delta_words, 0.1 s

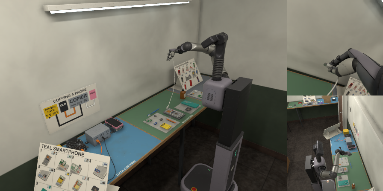R 187 432 1565, -45 88 17, -43 -38 82, 3, tips 11 28 105, 19 42 105, 5 45 104, -8 36 47. Base. Camera 917, -2 44 90, 100 5 0

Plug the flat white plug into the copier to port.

R right 3 up 3 near 6 tipnear 2 cw 1 tipright 1 close 3t505518494i499492497m500494497r500500500 B500500500
